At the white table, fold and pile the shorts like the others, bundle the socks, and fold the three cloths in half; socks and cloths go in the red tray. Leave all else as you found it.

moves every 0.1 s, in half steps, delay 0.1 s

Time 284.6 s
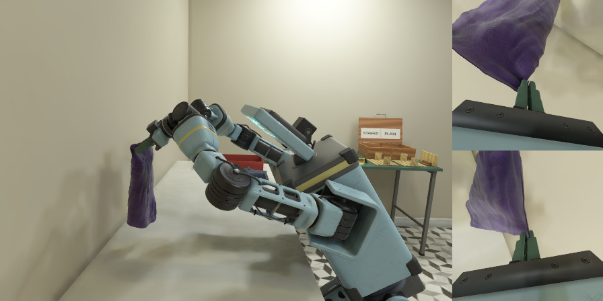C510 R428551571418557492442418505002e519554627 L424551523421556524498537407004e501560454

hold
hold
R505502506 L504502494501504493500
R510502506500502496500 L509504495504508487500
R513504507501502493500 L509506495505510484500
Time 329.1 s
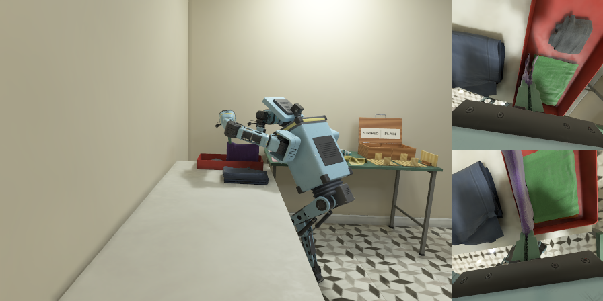C510 R557599850486599492504508600003e617560908 L507599852514599491505509600003e509563783

R501528511497502499500 L501528511497500499500
R499526512497502499500 L499526512
R500528513 L500528513498500501500
R502528517498500501500 L500528518
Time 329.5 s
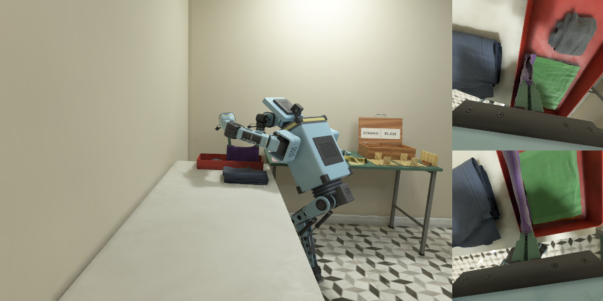C510 R557605852486599491505510599003e618564910 L507605854514598489504510599003e508566785

R502528521 L502528521
R500528527497500499500e508530520 L502530526498502501500
R501530529e512532523 L502530530
R502530535498500501500e515530526 L501530533497500499500
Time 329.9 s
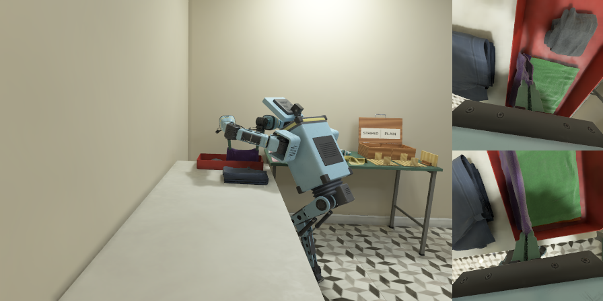C510 R557611856486598489505511599003e620569914 L507611858513598488505511599003e509568790

R503532537498500501500e516528523 L503532537
R502530539e519524524 L502530539498500501500
R502532539497500499500e522522525 L502532539
R501532538 L501532538
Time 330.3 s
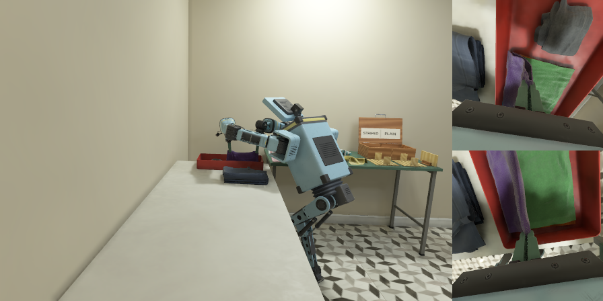C510 R557618864485598488505512599003e624575920 L508618866514598486505513599003e510570798

R501532538 L500532536
R501530538 L501532538
R502530535 L502532535
R502530535 L502530535
